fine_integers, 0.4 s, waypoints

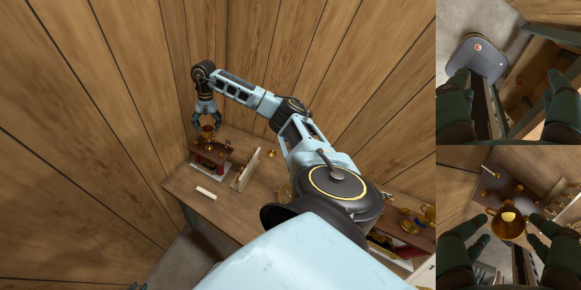R 518 -357 1063, 0 0 -100, -66 -75 0, 60, tips 18 -38 131, 19 38 131, -19 38 131, -19 -38 131. L 240 171 787, 11 -37 -92, 67 -65 34, 112, tips 19 66 131, 19 -66 131, -19 -66 131, -19 66 131. Base. Head -42 45. Camera 113 -55 1453, 53 -47 -71, -67 -74 0
51757,-35741,106327,-29393,11011,78,6003,1849,-3809,13059,1857,3814,13090,-1857,3824,13150,-1857,-3820,13062,23950,17076,78708,25443,10247,-559,11170,1857,6609,13105,1857,-6607,13105,-1857,-6607,13105,-1857,6613,13102,0,0,0,-7314,7838

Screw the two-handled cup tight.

51757,-35741,104327,-31301,2903,17,6002,1853,-3793,13057,1857,3891,13087,-1857,3817,13156,-1857,-3851,13064,23976,16977,78739,25445,10246,-553,11170,1857,6610,13104,1857,-6607,13105,-1857,-6607,13105,-1857,6614,13102,-14,12,1,-7315,7834
